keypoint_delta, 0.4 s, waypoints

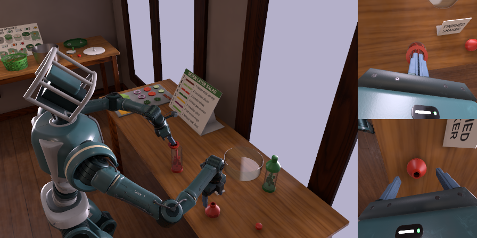R 136 1075 961, 0 100 0, 72 0 69, 92. L -47 968 1242, 42 90 8, 19 0 -98, 2. Base. Camera 1961, -1 55 83, 100 2 0

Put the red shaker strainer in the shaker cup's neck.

R500500500 L513515503500500505502500496
